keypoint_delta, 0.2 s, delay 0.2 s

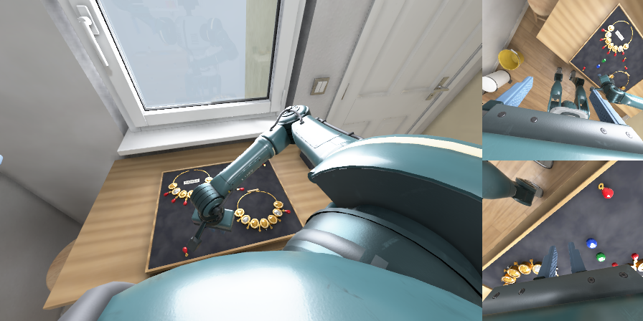R -76 536 227, 2 100 9, -98 0 19, 23. L -344 126 100, 0 100 0, 77 0 64, 110. Base. Head -39 44. Camera 1403, 0 69 72, 100 0 0

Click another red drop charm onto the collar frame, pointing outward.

R404509471490501510497501455 L500500500 B500500500 E501500
